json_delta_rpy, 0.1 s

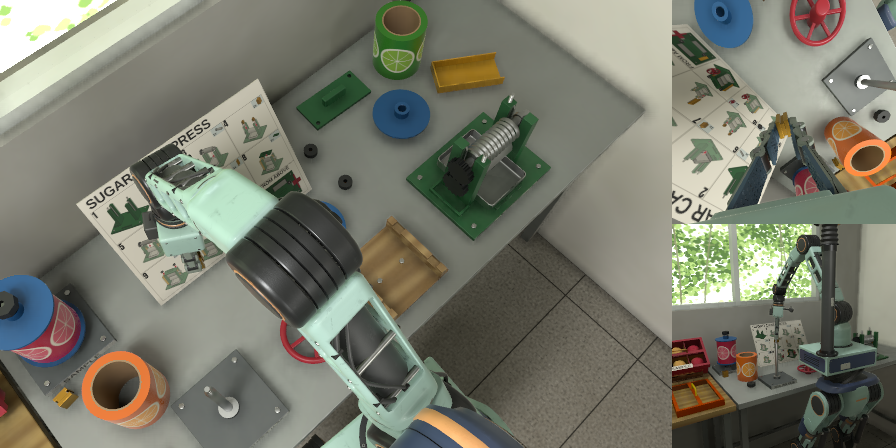R 486 95 981, 3 8 -100, -91 41 1, 19. Base. Camera 27 136 1982, 32 -25 -91, -62 -78 -1

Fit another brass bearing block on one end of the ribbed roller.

{"arm": {"position": {"x": -6.1, "y": -23.7, "z": 2.0}, "rotation": {"roll": 0.1, "pitch": 0.2, "yaw": -2.7}, "grip": 0.08}}
